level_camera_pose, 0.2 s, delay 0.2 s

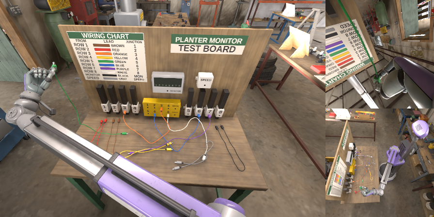R -481 307 594, 61 -54 58, -68 2 73, 0, tips 15 38 121, 16 62 122, 7 32 70, -8 28 64, -17 31 56. Base. Camera 1691, 0 67 74, 100 0 0
R380577399561446558432502573000t500500500i500500500m500500500r500500500l500500500 B500500500

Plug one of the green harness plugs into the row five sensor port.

R379547399550436558426502567000t505528485i507467485r500500499l500500501
